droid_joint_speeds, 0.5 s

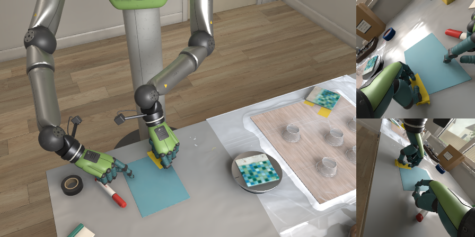R joints 53 17 -62 34 109 -55 -86, 654 -121 748, 6 17 -98, 27 95 18, 0, tips 32 78 95, 29 110 121, 5 40 64, -10 37 59, -22 37 54. L joints 33 0 -43 67 -9 -79 69, 603 34 749, -6 -4 -100, -88 -46 7, 6, tips 17 -32 106, 18 -63 107, 6 -43 74, -10 -40 66, -21 -39 60. Camera 1290 41 1598, -72 5 -69, 9 100 -2

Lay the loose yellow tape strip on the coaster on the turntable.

[0.00, 0.00, 0.00, 0.00, 0.00, 0.00, 0.00, 1.00, 0.000, 0.000, 0.000, 0.000, 0.000, 0.000, 0.000, 0.000, 0.000, 0.000, 0.000, 0.000, 0.000, 0.000, 0.000, -0.01, 0.00, 0.00, 0.02, -0.01, -0.01, 0.01, 0.96, 0.000, 0.000, 0.000, 0.000, 0.000, 0.000, 0.000, 0.000, 0.000, 0.000, 0.000, 0.000, 0.000, 0.000, 0.000]
